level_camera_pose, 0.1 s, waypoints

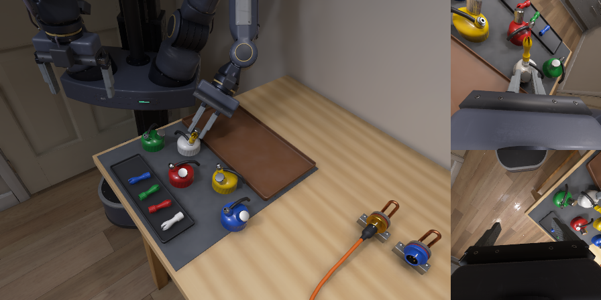R -286 374 543, 0 100 0, 100 0 -1, 110. L -35 494 563, -47 73 -50, -88 -36 31, 21. Camera 545, 6 70 71, 100 -8 0
R429594386500600500600500499110 L491624391453573450412464531021

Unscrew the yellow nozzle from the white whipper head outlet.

R429593386500600500600500499110 L491622391453573450412464530000
